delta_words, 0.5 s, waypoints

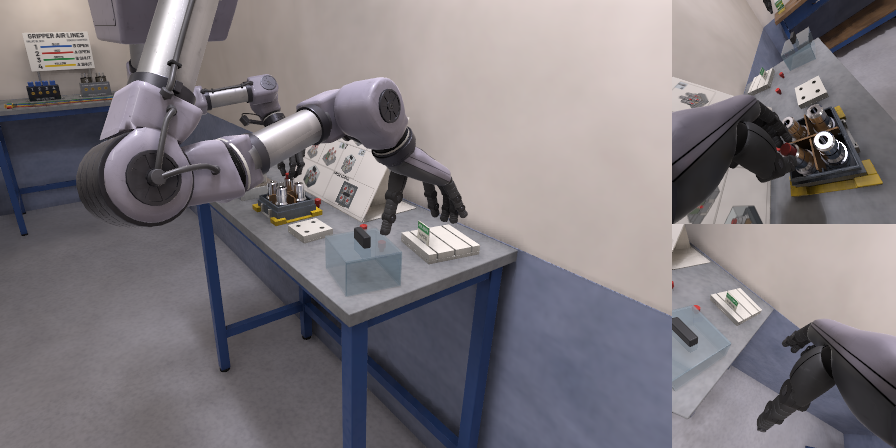R 125 305 721, 0 100 0, 84 0 54, 96, tips 15 -12 123, 26 105 124, 5 106 125, -16 106 122, -40 102 103. L -142 397 1295, 1 100 -4, -74 3 67, 20, tips 15 -30 124, 22 -64 125, 5 -65 125, -12 -42 57, -28 -40 52. Base. Camera 501, -1 40 92, 100 1 0

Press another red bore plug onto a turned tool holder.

L right 6 up 24 near 1 ccw 1 open 6t500504501i500496500m500497500r500502508l500502507 B500500500
